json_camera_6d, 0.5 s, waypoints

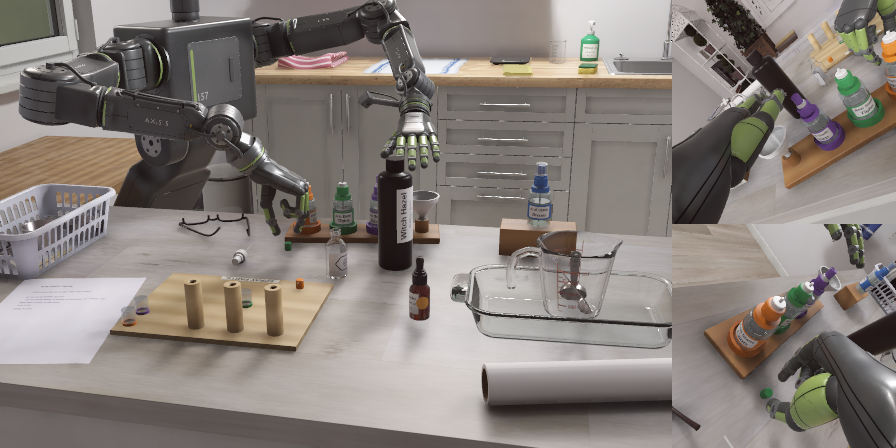R -90 6 1432, 2 95 33, 97 -9 22, 12, tips 15 28 125, 15 66 126, 6 43 74, -10 40 66, -21 39 60. L 139 -87 1539, 0 100 2, 10 -2 99, 29, tips 56 -104 74, 27 -143 97, 5 -153 102, -17 -145 97, -40 -122 85. Base. Camera 512, -3 -95 -32
{"right": {"position": [-0.090, 0.006, 1.432], "rotation": [-0.236, -0.313, 0.920, 0.972, -0.093, 0.217], "gripper": 0.012, "thumb": [0.015, 0.028, 0.125], "index": [0.015, 0.066, 0.126], "middle": [0.006, 0.043, 0.074], "ring": [-0.010, 0.040, 0.066], "little": [-0.021, 0.039, 0.060]}, "left": {"position": [0.139, -0.087, 1.539], "rotation": [-0.995, 0.000, 0.104, 0.104, -0.017, 0.994], "gripper": 0.029, "thumb": [0.056, -0.104, 0.074], "index": [0.027, -0.143, 0.097], "middle": [0.005, -0.153, 0.102], "ring": [-0.017, -0.145, 0.097], "little": [-0.040, -0.122, 0.085]}, "base": [0.000, 0.000, 0.000]}

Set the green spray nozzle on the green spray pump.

{"right": {"position": [-0.088, 0.031, 1.441], "rotation": [-0.236, -0.319, 0.918, 0.972, -0.099, 0.215], "gripper": 0.011, "thumb": [0.015, 0.029, 0.125], "index": [0.015, 0.066, 0.126], "middle": [0.006, 0.043, 0.074], "ring": [-0.010, 0.040, 0.066], "little": [-0.021, 0.039, 0.059]}, "left": {"position": [0.139, -0.087, 1.539], "rotation": [-0.995, 0.000, 0.104, 0.104, -0.017, 0.994], "gripper": 0.030, "thumb": [0.056, -0.103, 0.074], "index": [0.026, -0.143, 0.097], "middle": [0.004, -0.153, 0.102], "ring": [-0.017, -0.144, 0.098], "little": [-0.040, -0.122, 0.085]}, "base": [0.000, 0.000, 0.000]}
